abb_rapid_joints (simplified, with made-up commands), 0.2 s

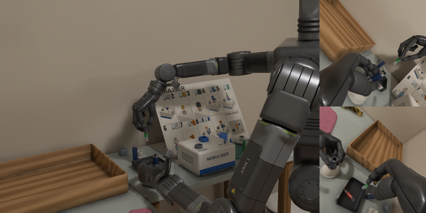R joints 80 43 -84 82 94 -52 -19, 561 -167 165, -1 0 -100, 60 80 0, 1, tips 15 38 124, 23 51 125, 6 57 125, -10 43 56, -22 42 51. L joints 20 20 -50 86 57 1 57, 482 -60 76, 16 -98 -10, -99 -16 0, 13, tips 15 -32 124, 24 -60 126, 6 -60 125, -10 -43 56, -22 -42 51. Torso joints 340. Base. Camera -38 1088 600, 38 -89 -25, -92 -38 -5
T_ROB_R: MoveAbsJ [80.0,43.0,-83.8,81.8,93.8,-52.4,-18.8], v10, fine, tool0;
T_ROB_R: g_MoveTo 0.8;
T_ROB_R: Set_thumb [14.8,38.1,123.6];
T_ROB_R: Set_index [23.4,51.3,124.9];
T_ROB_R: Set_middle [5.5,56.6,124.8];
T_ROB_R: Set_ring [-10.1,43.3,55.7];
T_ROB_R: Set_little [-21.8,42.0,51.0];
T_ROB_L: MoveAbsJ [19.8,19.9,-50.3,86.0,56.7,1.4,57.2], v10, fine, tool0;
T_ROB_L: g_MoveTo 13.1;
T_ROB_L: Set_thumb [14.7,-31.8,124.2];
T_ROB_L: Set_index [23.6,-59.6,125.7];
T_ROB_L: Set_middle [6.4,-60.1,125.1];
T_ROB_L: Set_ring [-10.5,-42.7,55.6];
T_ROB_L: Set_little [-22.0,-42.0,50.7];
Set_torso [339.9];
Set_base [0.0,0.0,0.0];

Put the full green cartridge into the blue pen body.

T_ROB_R: MoveAbsJ [80.2,40.7,-83.8,83.8,100.7,-55.6,-30.3], v300, fine, tool0;
T_ROB_R: g_MoveTo 0.0;
T_ROB_R: Set_thumb [13.9,46.5,120.7];
T_ROB_R: Set_index [23.0,49.3,124.0];
T_ROB_R: Set_middle [5.5,49.9,121.4];
T_ROB_R: Set_ring [-10.2,43.6,55.6];
T_ROB_R: Set_little [-21.2,41.4,51.5];
T_ROB_L: MoveAbsJ [19.9,19.9,-50.5,85.7,56.7,1.5,57.2], v20, fine, tool0;
T_ROB_L: g_MoveTo 0.3;
T_ROB_L: Set_thumb [14.4,-53.8,116.2];
T_ROB_L: Set_index [21.4,-47.6,121.7];
T_ROB_L: Set_middle [5.3,-50.2,120.9];
T_ROB_L: Set_ring [-10.7,-42.6,55.6];
T_ROB_L: Set_little [-21.3,-41.1,51.4];
